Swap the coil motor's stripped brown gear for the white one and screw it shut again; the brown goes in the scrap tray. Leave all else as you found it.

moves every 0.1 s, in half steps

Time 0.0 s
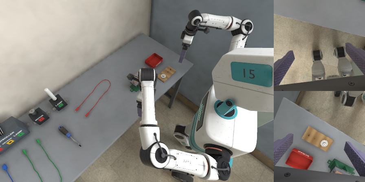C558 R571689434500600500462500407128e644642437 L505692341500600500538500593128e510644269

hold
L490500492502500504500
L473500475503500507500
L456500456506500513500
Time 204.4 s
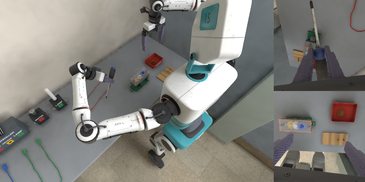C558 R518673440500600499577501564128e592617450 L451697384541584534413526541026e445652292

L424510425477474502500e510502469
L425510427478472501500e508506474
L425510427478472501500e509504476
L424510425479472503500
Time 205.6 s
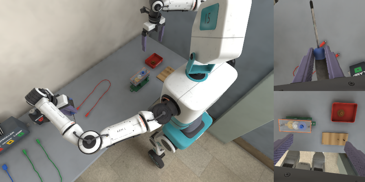C558 R518673440499600499577501564128e592617450 L400703333518597515410523463026e449654282

L423518427486468508500e494492511
L427534432486470508500e498494510
L436554441485470511500
L450576457485468511500
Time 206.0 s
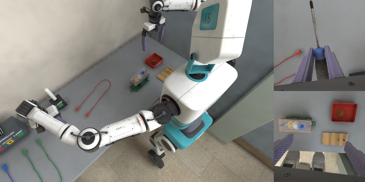C558 R518673440499600499577501564128e592617450 L386713319510599508421513440026e448654284

L466592474488468512500
L483600486490468511500
L491602495492468510500
L496596500493476510500
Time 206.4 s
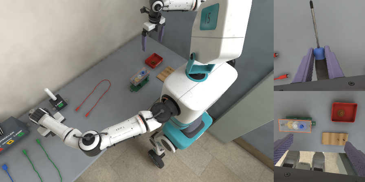C558 R518673440499600499577501564128e592617450 L382735316501600501437502422026e448659282

L500586500498488505500
L501568502
L500548500500500500500
L500530500
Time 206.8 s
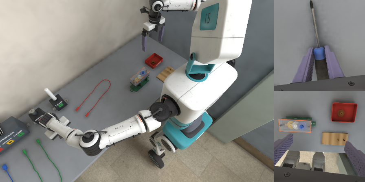C558 R518673440500600499577501564128e592617450 L382748316500600501440501420026e448662284

L501514502
L501502502500500500527
hold
hold
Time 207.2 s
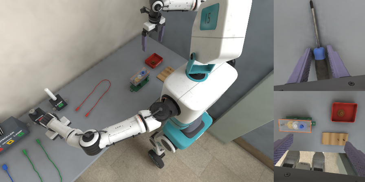C558 R518673440500600499577501564128e592617450 L382750316500600500440500420049e447662284

hold
R500500500 L500500500
hold
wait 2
L500480500
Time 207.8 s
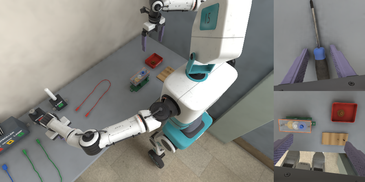C558 R518673440500600499577501564128e592617450 L382750316500600500440500420053e447662284

L500458500
L500436500
L499422498500500500540
L499414498500500500540
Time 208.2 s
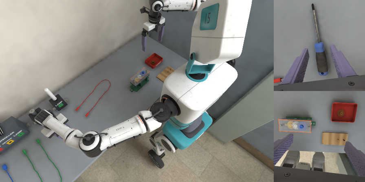C558 R518673440500600499577501564128e592617450 L382737316500600501440500420053e449660281

L500412500500500500540e503478497
L500414500500500500540
L500420500499500498540
L499436498499500498540
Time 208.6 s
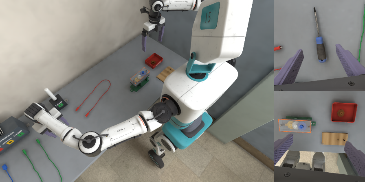C558 R518673440500600499577501564128e592616450 L382718316500600501440501420092e449656281

L500454500500500500536
L500478500
L501494502
hold
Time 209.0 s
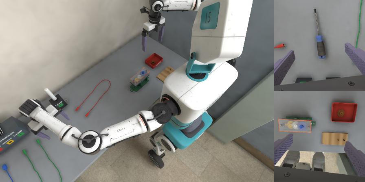C558 R518673440500600499577501564128e592616450 L382711316500600501440501420128e449655282

L500500500
hold
hold
hold
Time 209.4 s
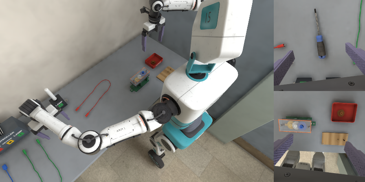C558 R518673440500600499577501564128e592616450 L382711316500600501440501420128e449655282

hold
hold
hold
hold
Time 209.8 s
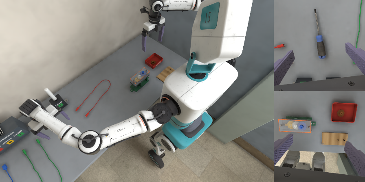C558 R518673440500600499577501564128e592616450 L382711316500600501440501420128e449655282

done
